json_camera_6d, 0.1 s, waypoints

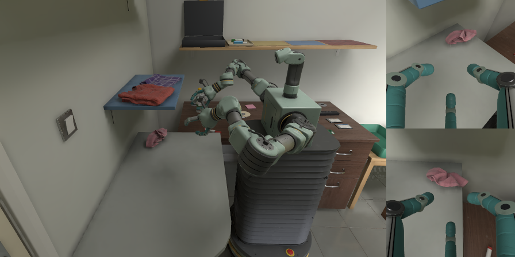R 9 -158 1383, -80 53 28, 29 -7 96, 62, tips 0 -39 147, 34 20 146, -34 20 147. L 5 -18 1054, -59 27 76, 35 -76 54, 62, tips 0 39 147, 34 -19 147, -34 -19 147. Base. Camera 1543, -2 -88 -48
{"right": {"position": [0.009, -0.158, 1.383], "rotation": [-0.530, -0.842, 0.098, 0.285, -0.068, 0.956], "gripper": 0.062, "thumb": [0.000, -0.039, 0.147], "index": [0.034, 0.020, 0.146], "middle": [-0.034, 0.020, 0.147]}, "left": {"position": [0.005, -0.018, 1.054], "rotation": [-0.725, -0.587, -0.360, 0.348, -0.764, 0.544], "gripper": 0.062, "thumb": [0.000, 0.039, 0.147], "index": [0.034, -0.019, 0.147], "middle": [-0.034, -0.019, 0.147]}, "base": [0.000, 0.000, 0.000]}

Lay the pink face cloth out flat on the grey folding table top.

{"right": {"position": [0.009, -0.125, 1.401], "rotation": [-0.526, -0.843, 0.110, 0.297, -0.062, 0.953], "gripper": 0.063, "thumb": [0.000, -0.039, 0.147], "index": [0.034, 0.020, 0.147], "middle": [-0.035, 0.021, 0.147]}, "left": {"position": [0.005, 0.015, 1.072], "rotation": [-0.723, -0.589, -0.361, 0.345, -0.761, 0.549], "gripper": 0.063, "thumb": [0.000, 0.039, 0.147], "index": [0.033, -0.019, 0.147], "middle": [-0.034, -0.019, 0.147]}, "base": [0.000, 0.000, 0.000]}
